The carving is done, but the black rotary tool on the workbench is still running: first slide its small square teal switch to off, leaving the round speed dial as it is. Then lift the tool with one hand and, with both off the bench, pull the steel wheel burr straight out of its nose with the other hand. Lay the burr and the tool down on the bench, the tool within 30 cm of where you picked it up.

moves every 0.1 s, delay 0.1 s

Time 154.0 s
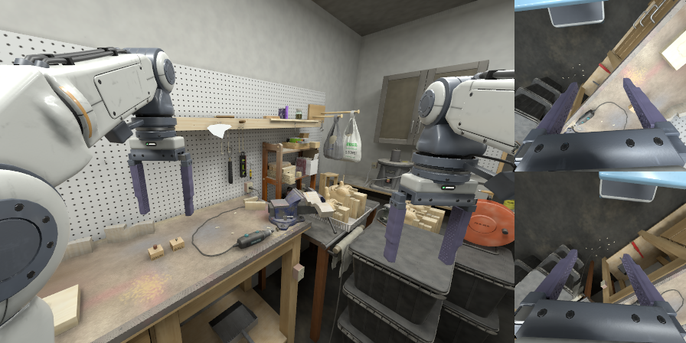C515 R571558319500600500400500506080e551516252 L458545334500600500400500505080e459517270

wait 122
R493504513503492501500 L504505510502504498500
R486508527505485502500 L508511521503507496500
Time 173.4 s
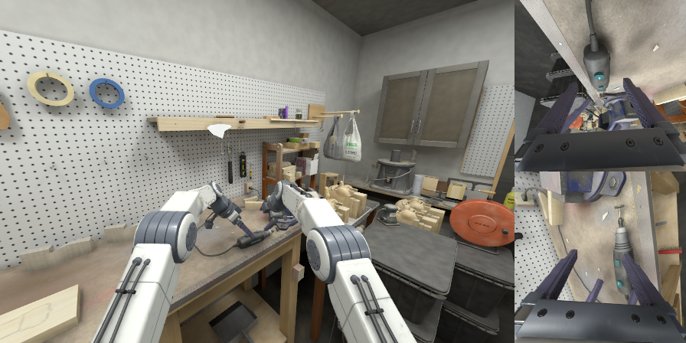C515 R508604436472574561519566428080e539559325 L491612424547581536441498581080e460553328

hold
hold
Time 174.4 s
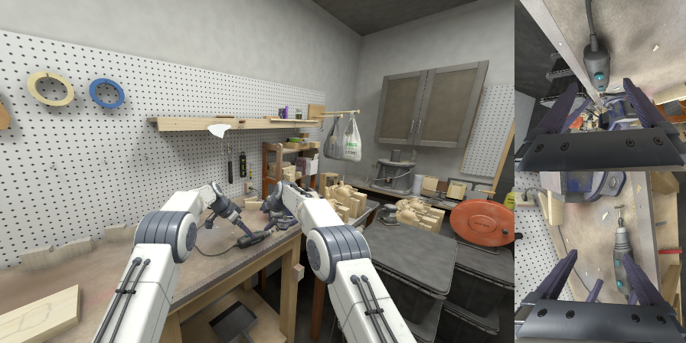C515 R508604436472574561519566428080e539559325 L491612424547581536441498581080e460553328

R498510501502492494460 L514519509
R497515502504489492460 L519529512
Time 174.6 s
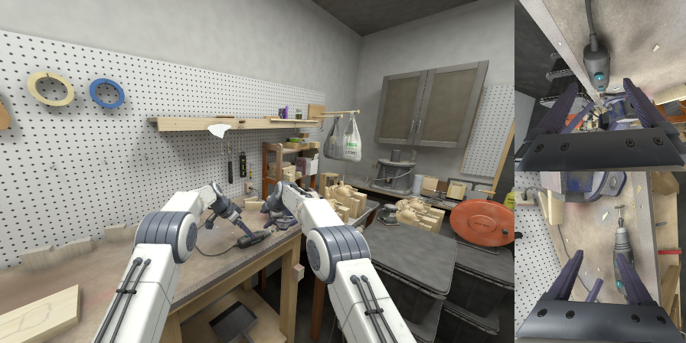C515 R508604436472574561521566428044e539559325 L492613424547581536441498581080e460553328

R496516502504489491460 L520532514
R496515501504489491500 L516528512
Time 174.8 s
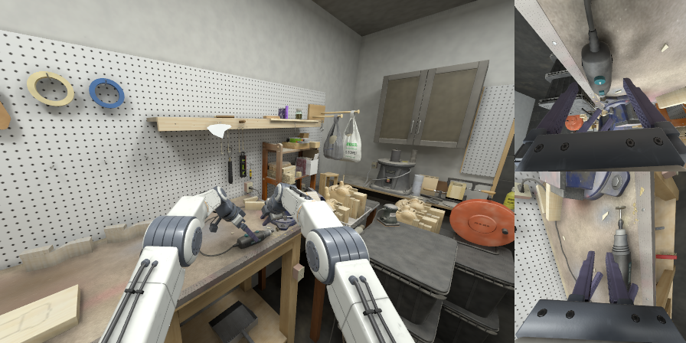C515 R508607436471575560529567431004e539560326 L495618426547581536442498581080e462557330

R496514501504490492500 L514523510
R498510501503493495500 L508514506
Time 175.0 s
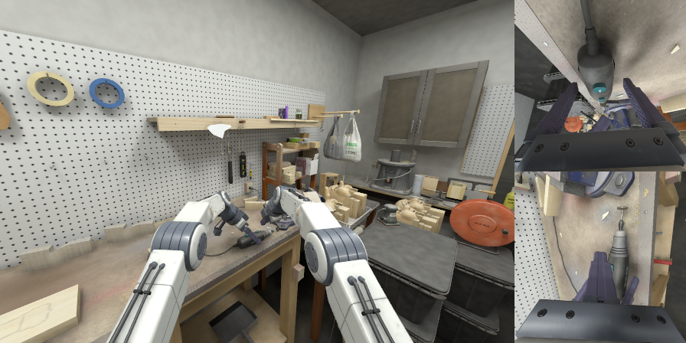C515 R507610437472575560537566435000e538560326 L498623428547581536442498581080e464561332

R499506501502496497500
R500502500 L501502501
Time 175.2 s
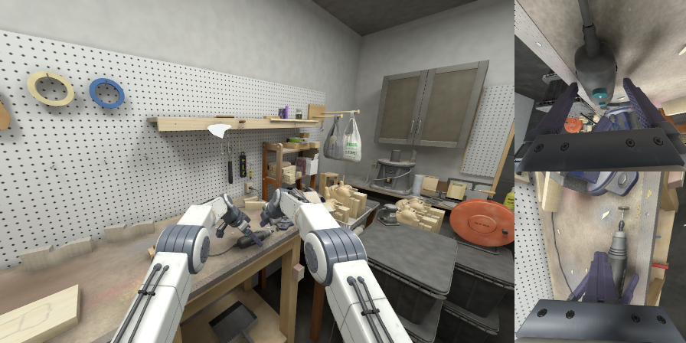C515 R507611437471574560542567438000e538561326 L499625429547581536442498581080e465565334

hold
hold
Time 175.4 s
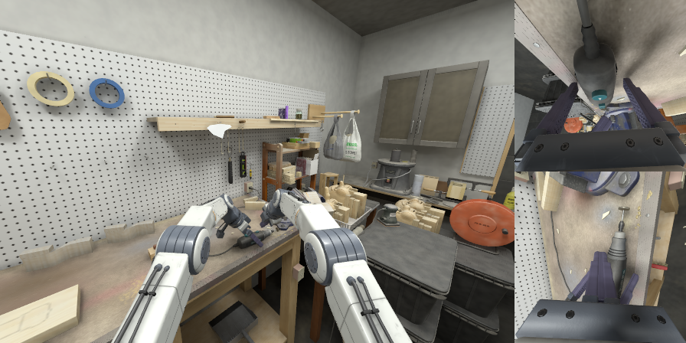C515 R507612437471574560542566438000e538561326 L499625430547581536442498581080e465565334

hold
hold
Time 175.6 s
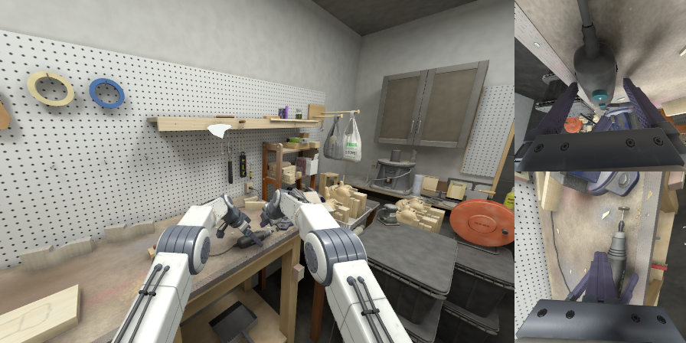C515 R507612437471574561542566438000e538561326 L499625430547581536442498581080e465564334

hold
hold
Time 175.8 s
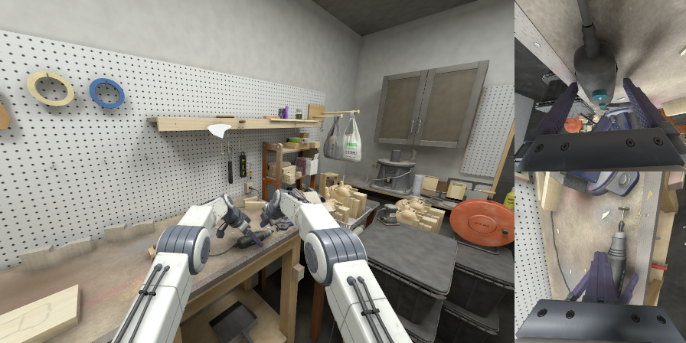C515 R507611437471574561542566438000e538561326 L499625430547581536442498581080e465564334

hold
hold
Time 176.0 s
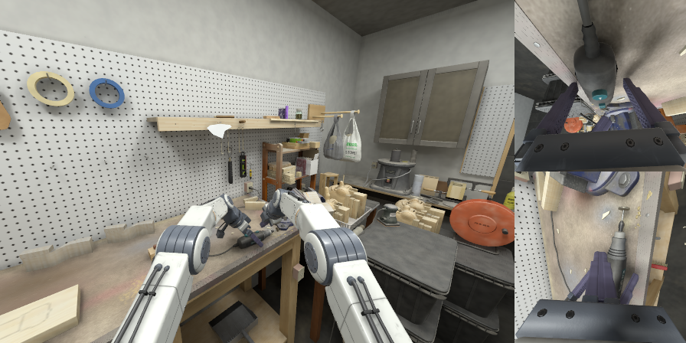C515 R507611437471574561542566438000e538561326 L499625430547581536442498581080e465564334

hold
hold
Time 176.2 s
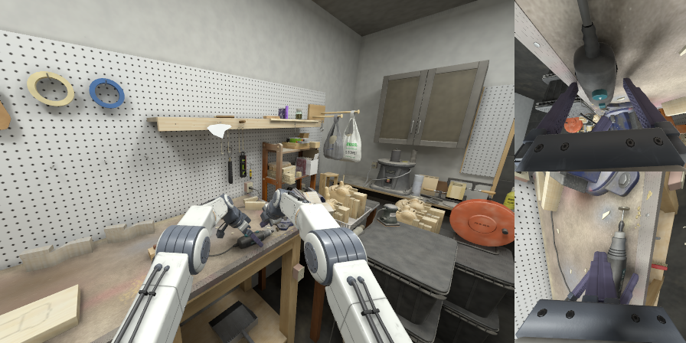C515 R507611437471574561542566438000e538561326 L499625430547581536442498581080e465564334

hold
hold
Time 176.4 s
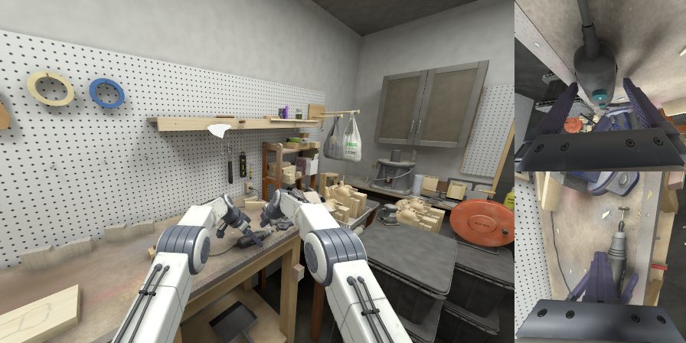C515 R507611437471574561542566438000e538561326 L499625430547581536442498581080e465564334

hold
hold
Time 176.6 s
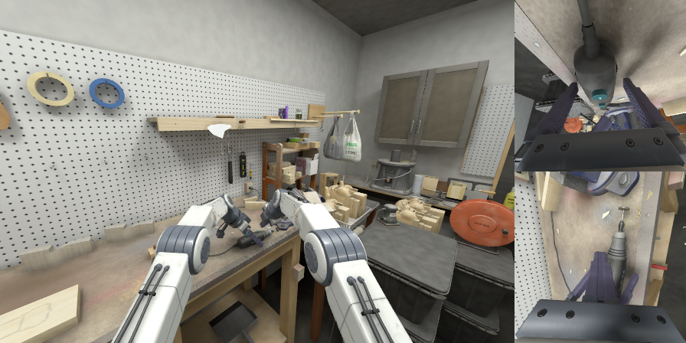C515 R507611437471574561542566438000e538561326 L499625430547581536442498581080e465564334

hold
hold
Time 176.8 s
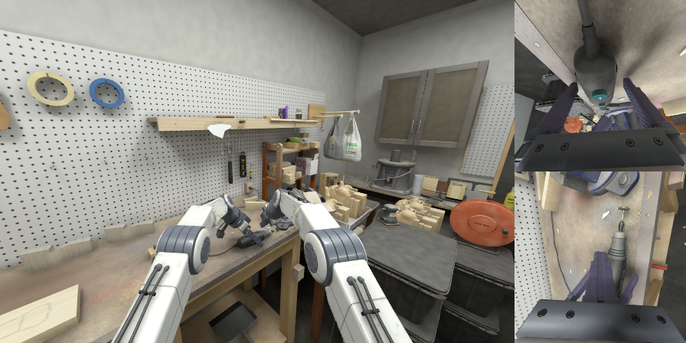C515 R507611437471574561542566438000e538561326 L499625430547581536442498581080e465564334

hold
hold
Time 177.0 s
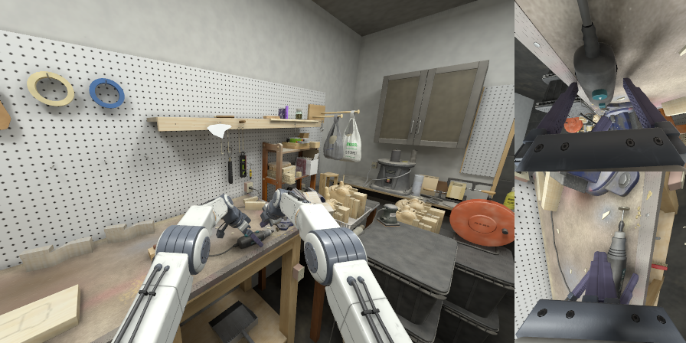C515 R507611437471574561542566438000e538561326 L499625430547581536442498581080e465564334

hold
hold
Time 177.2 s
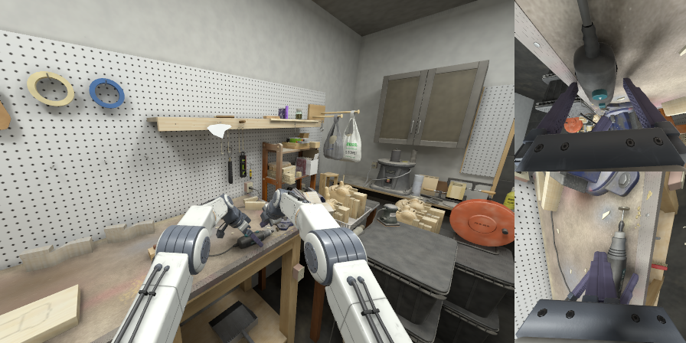C515 R507611437471574561542566438000e538561326 L499625430547581536442498581080e465564334

hold
hold
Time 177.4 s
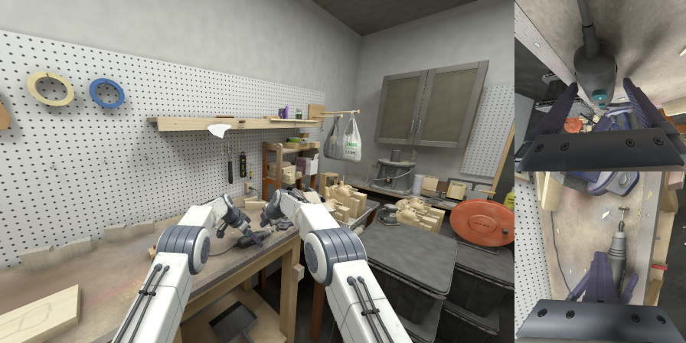C515 R507611437471574561542566438000e538561326 L499625430547581536441498581080e465564334

hold
hold
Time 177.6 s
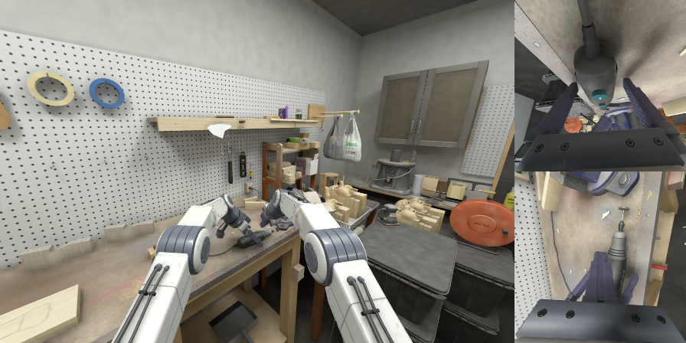C515 R507611437471574561542566438000e538561326 L499625430547581536442498581080e465564334

hold
hold
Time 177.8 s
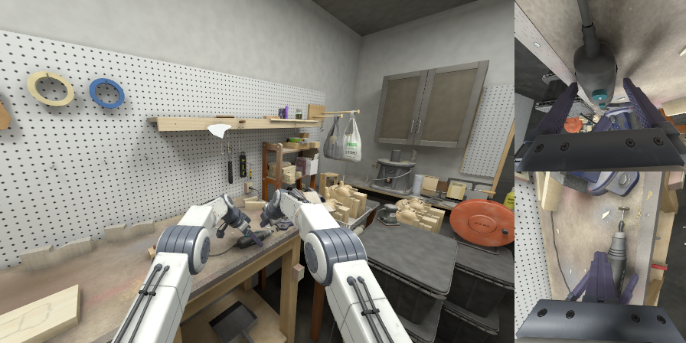C515 R507611437471574561542566438000e538561326 L499625430547581536441498581080e465564334

hold
hold
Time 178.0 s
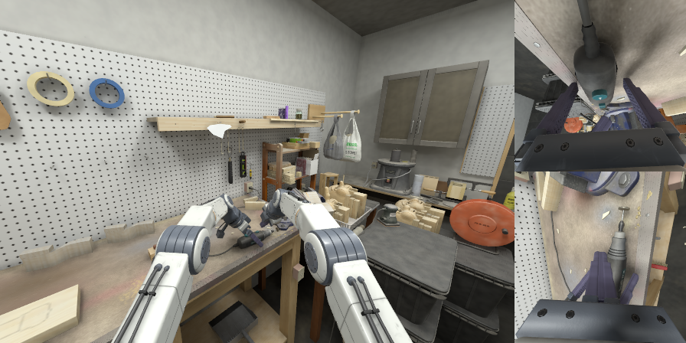C515 R507611437471574561542566438000e538561326 L499625430547581536442498581080e465564334

hold
hold
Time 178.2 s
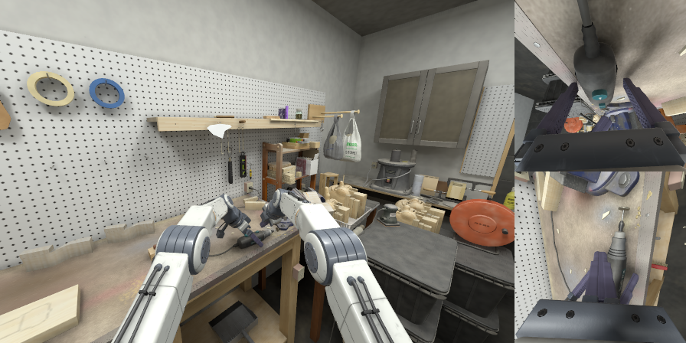C515 R507611437471574561542566438000e538561326 L499625430547581536442498581080e465564334

hold
hold
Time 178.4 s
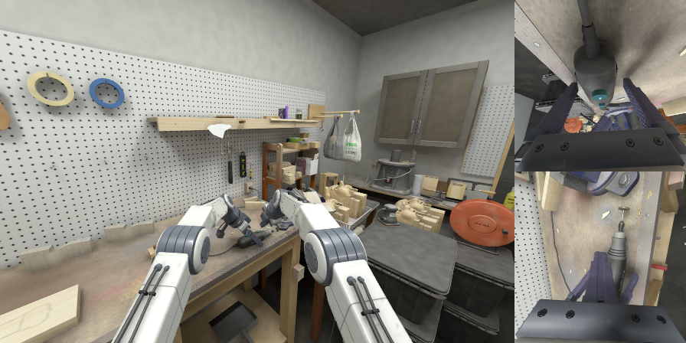C515 R507611437471574561542566438000e538561326 L499625430547581536442498581080e465564334

hold
hold
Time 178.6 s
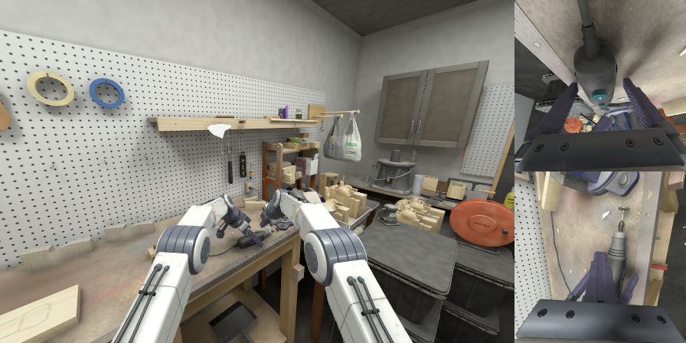C515 R507611437471574561542566438000e538561326 L499625430547581536442498581080e465564334

hold
hold
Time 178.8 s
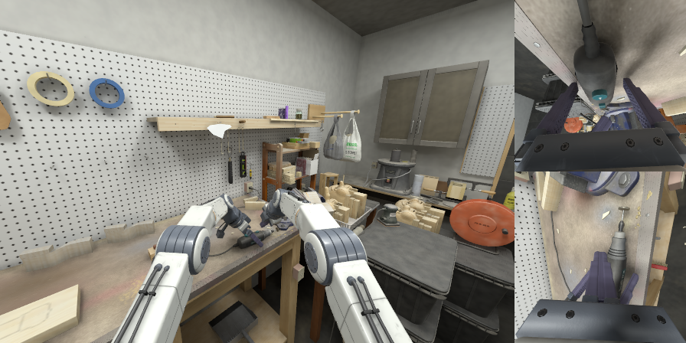C515 R507611437471574561542566438000e538561326 L499625430547581536442498581080e465564334

hold
hold
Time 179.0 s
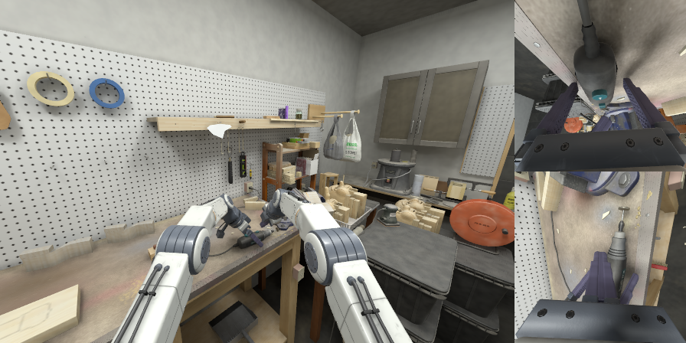C515 R507611437471574561542566438000e538561326 L499625430547581536442498581080e465564334

hold
hold
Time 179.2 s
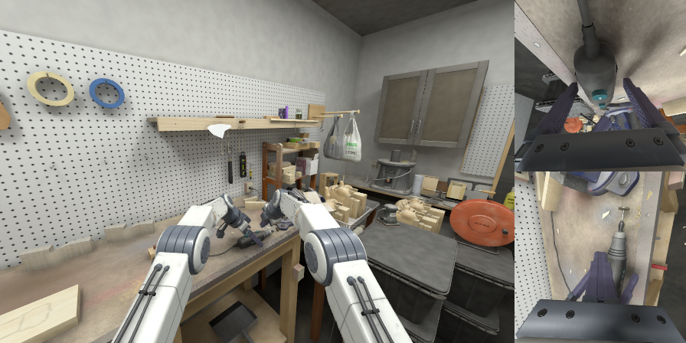C515 R507611437471574561542566438000e538561326 L499625430547581536442498581080e465564334

hold
hold
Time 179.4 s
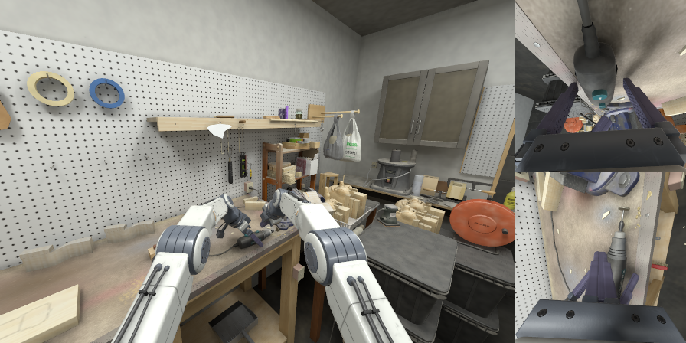C515 R507611437471574561542566438000e538561326 L499625430547581536442498581080e465564334

hold
hold
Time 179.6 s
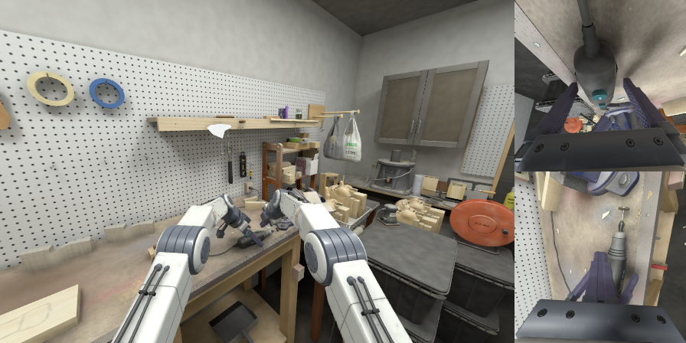C515 R507611437471574561542566438000e538561326 L499625430547581536442498581080e465564334

hold
hold
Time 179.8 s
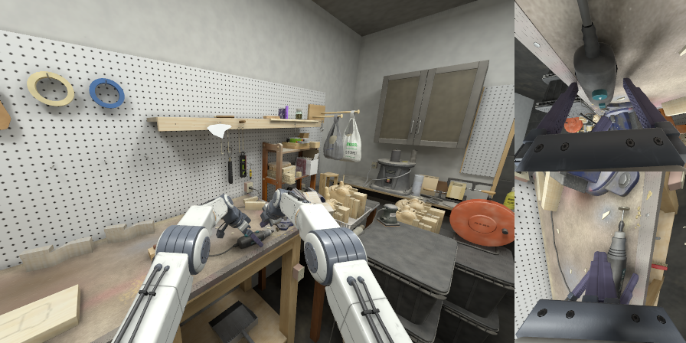C515 R507611437471574561542566438000e538561326 L499625430547581536442498581080e465564334

hold
hold
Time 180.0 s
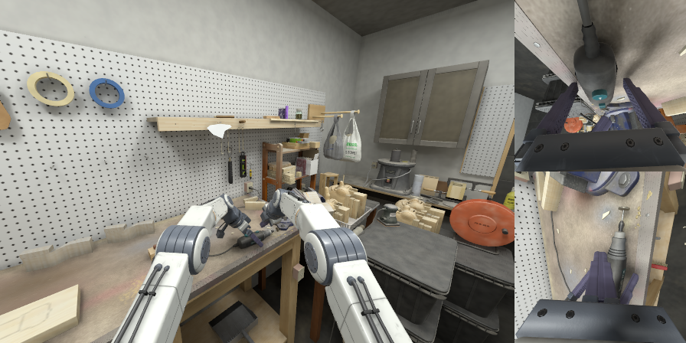C515 R507611437471574561542566438000e538561326 L499625430547581536442498581080e465564334

R499501500 L500500500500500500460
R498505499 L500500500500500500460
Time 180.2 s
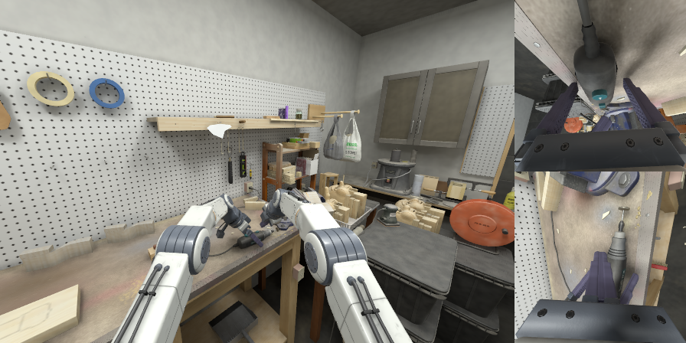C515 R507611437471574561542566438000e538561326 L499625430547581536442498581059e465564334

R497509498 L500500500500500500460
R496510496 L500500500500500500490
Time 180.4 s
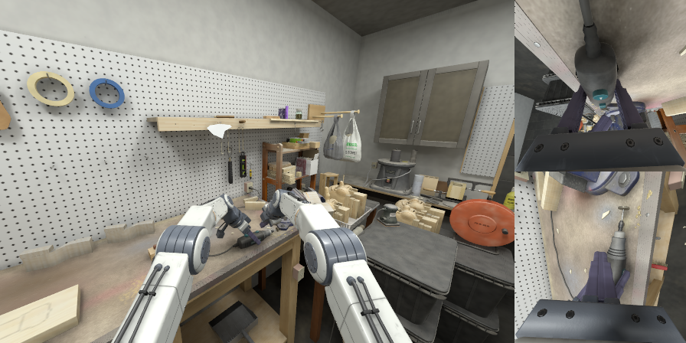C515 R506612437471574561542566438000e538561326 L499625429547581536442498581043e465565334

R495508496 L500500500500500500490
R494505495 L500500500500500500490
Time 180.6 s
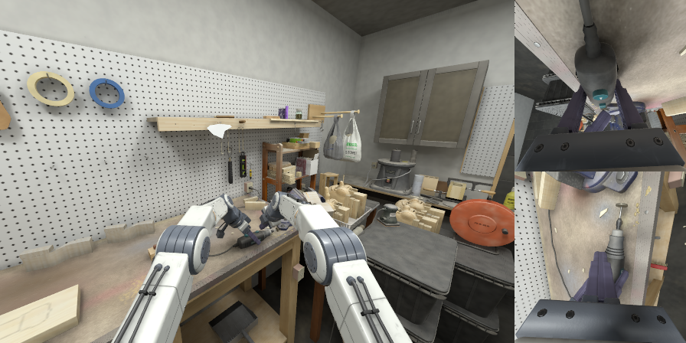C515 R506614436471574561542566438000e538560326 L499625429547581536442498581043e465564334

R492502494
R491500493
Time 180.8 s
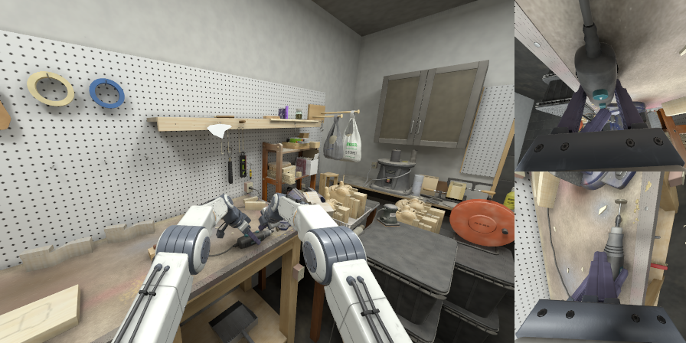C515 R505615435471574561542566438000e537560325 L499625429547581536442498581043e465565334

R490499493
R490500493
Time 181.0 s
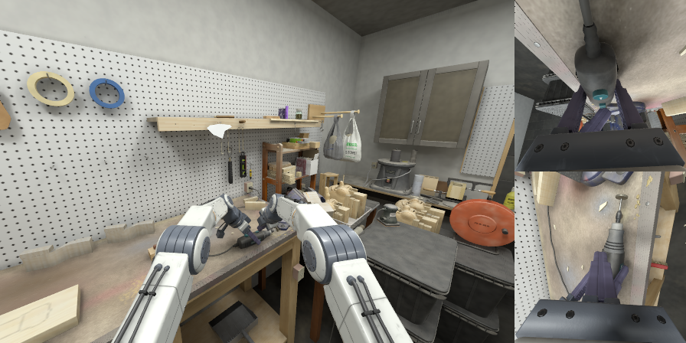C515 R504615435472574561542567439000e537558324 L499625429547581536442498581043e465565334

R488501492
R490501493
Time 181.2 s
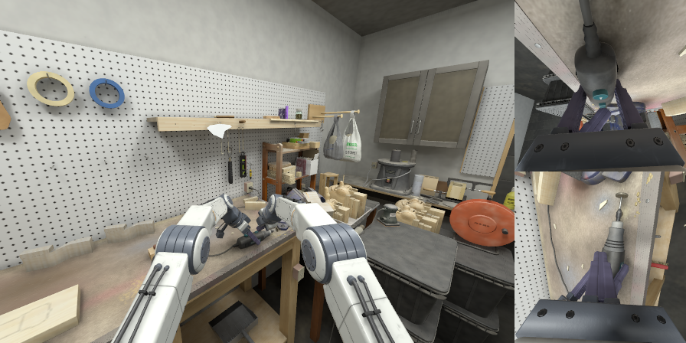C515 R502615434472574561542567439000e536557324 L499625429547581535442498581043e464564334

R494500496
R501499500
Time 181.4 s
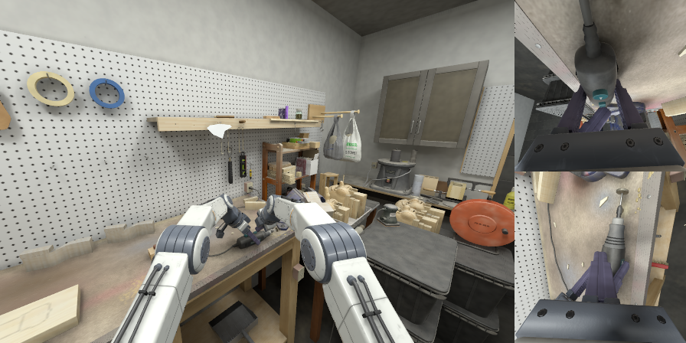C515 R501615433472574561542567439000e535556323 L499625429546581535442498581043e464564334

R506496504
R510489506
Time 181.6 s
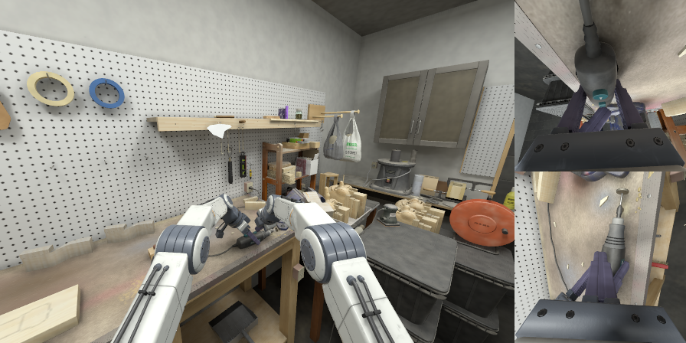C515 R502614433472574561542567439000e536557323 L499625429546581535442498581043e464564334

R511482507
R507484505
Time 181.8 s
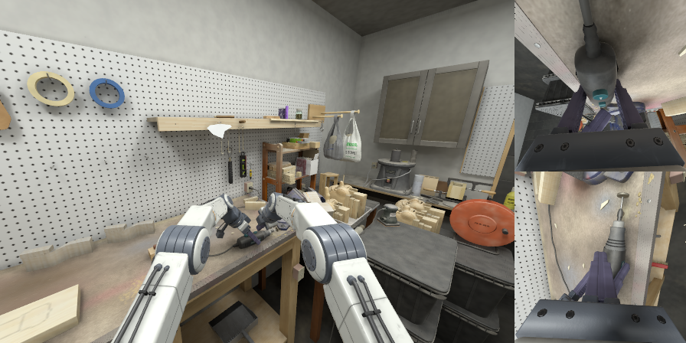C515 R504612434471574561542567438000e537558324 L499625429547581536442498581043e465564334

hold
hold
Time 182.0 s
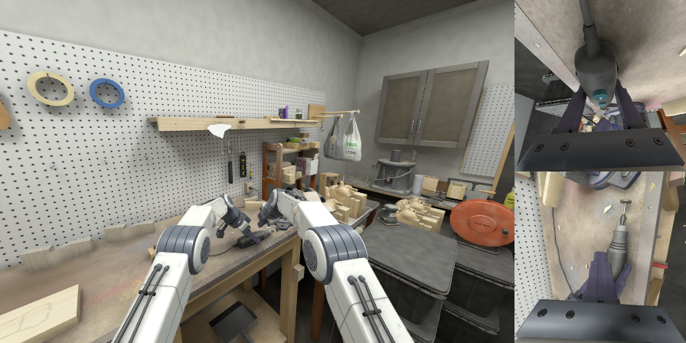C515 R504610435471574561542567438000e537558324 L499625429547581536442498581043e465565334

hold
hold
R506493500503502500540 L500494500
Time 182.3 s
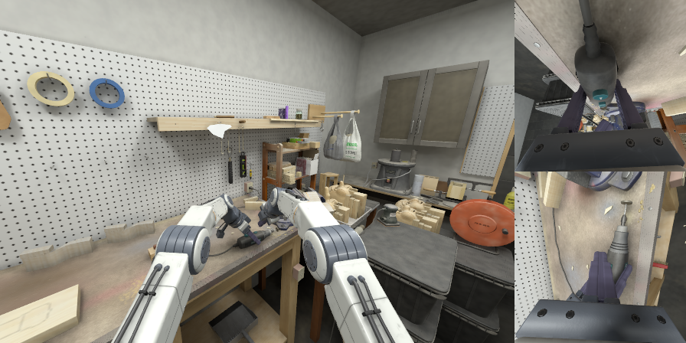C515 R504610435471574561542566438000e537558325 L499625429547581536442498581043e465564334

R511488501506504499540 L499487500
R518484500508506498540 L497477498
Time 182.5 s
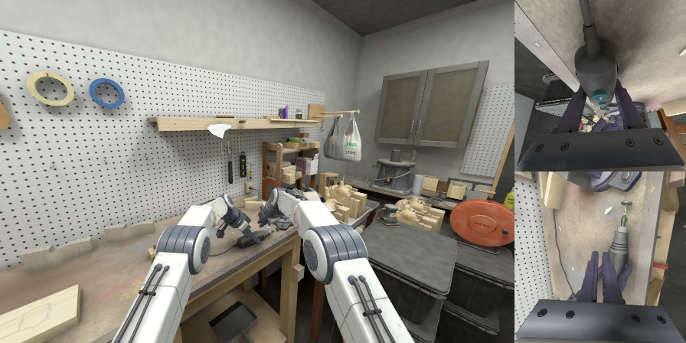C515 R506608435473573563541568439037e538556323 L499625429547581535442498581043e465565334

R522485500510507498513 L494468495
R525489499510507498500 L488464490
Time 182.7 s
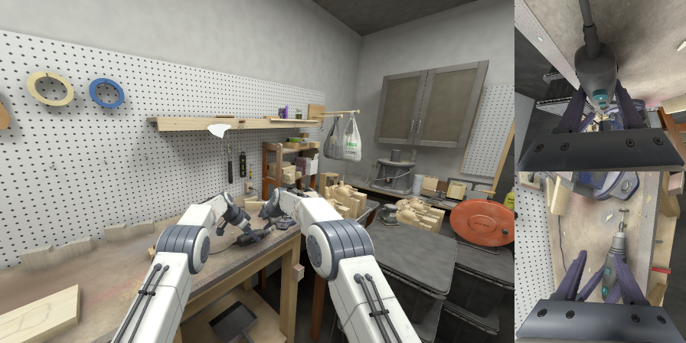C515 R508606435475571566540570441050e538554322 L499621429547581535442498581043e465564334

R525492499510507498500 L484466485500499500500
R522496499508507498500 L482473483
